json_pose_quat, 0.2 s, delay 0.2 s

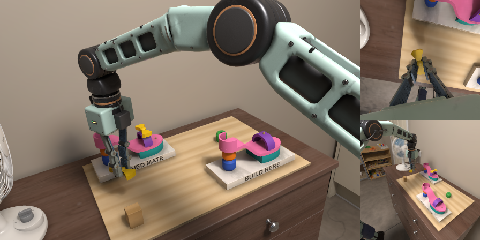R 503 453 1007, 1 1 -100, 75 -66 0, 17. Base. Camera -127 327 1444, 89 -5 -46, -10 -99 -8
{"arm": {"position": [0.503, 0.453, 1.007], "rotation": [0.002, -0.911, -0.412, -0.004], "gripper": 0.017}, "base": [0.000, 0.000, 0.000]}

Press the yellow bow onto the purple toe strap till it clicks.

{"arm": {"position": [0.524, 0.363, 1.036], "rotation": [0.000, -0.932, -0.363, -0.002], "gripper": 0.002}}
